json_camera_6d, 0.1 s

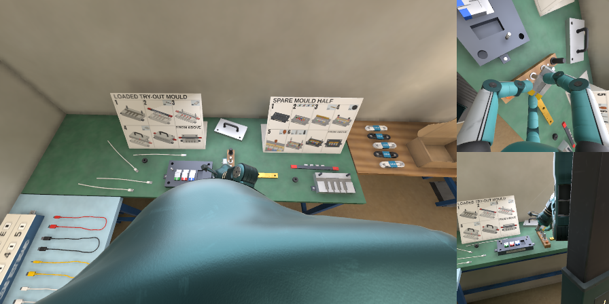R -13 86 794, -3 -11 99, 84 -54 -3, 28, tips 0 -9 143, 25 14 151, -25 15 152. Base. Camera 860, 0 -46 -89
{"arm": {"position": [-0.013, 0.086, 0.794], "rotation": [-0.541, -0.834, -0.110, 0.840, -0.541, -0.031], "gripper": 0.028, "thumb": [0.000, -0.009, 0.143], "index": [0.025, 0.014, 0.151], "middle": [-0.025, 0.015, 0.152]}, "base": [0.000, 0.000, 0.000]}

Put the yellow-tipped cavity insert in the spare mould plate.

{"arm": {"position": [-0.037, 0.086, 0.793], "rotation": [-0.428, -0.900, -0.085, 0.897, -0.434, 0.079], "gripper": 0.013, "thumb": [0.000, -0.010, 0.143], "index": [-0.004, -0.002, 0.134], "middle": [0.005, -0.003, 0.134]}, "base": [0.000, 0.000, 0.000]}
